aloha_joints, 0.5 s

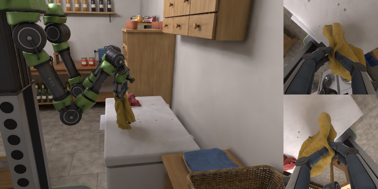R joints -15 13 131 26 -110 165, 451 -64 1103, -8 6 -99, -66 -75 1, 0, tips 0 -11 144, 12 2 147, -12 6 147. L joints -14 12 132 25 -109 166, 448 69 1103, -8 -7 -99, 69 -73 -1, 1, tips 0 14 146, 12 -4 148, -12 -5 147. Torso joints 688. Base. Camera 416 -1146 1484, 13 94 -32, 99 -14 1
[-0.251, 0.209, 2.309, 0.445, -1.906, 2.900, 0.01, 0.000, 0.014, 0.146, 0.012, -0.004, 0.148, -0.012, -0.005, 0.147, -0.261, 0.224, 2.289, 0.461, -1.913, 2.876, 0.00, 0.000, -0.011, 0.144, 0.012, 0.002, 0.147, -0.012, 0.006, 0.147, 0.688, 0.000, 0.000, 0.000]

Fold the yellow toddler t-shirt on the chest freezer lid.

[-0.262, 0.120, 2.334, 0.469, -1.923, 2.933, 0.00, 0.000, -0.017, 0.128, 0.012, 0.021, 0.133, -0.012, 0.018, 0.134, -0.278, 0.137, 2.313, 0.471, -1.934, 2.926, 0.00, 0.000, 0.016, 0.129, 0.012, -0.021, 0.133, -0.012, -0.017, 0.135, 0.688, 0.000, 0.000, 0.000]
